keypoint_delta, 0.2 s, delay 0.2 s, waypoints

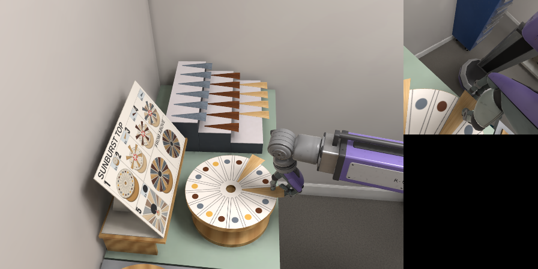R 203 959 739, -42 91 6, 91 42 -1, 27, tips 14 30 121, 24 74 123, 5 71 122, -8 30 72, -18 31 65. Base. Camera 1109, -3 69 72, 100 4 0

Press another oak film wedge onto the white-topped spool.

R501512500510505499502499499t500499500i500498500m501497501r500501504l500501503 B500501500
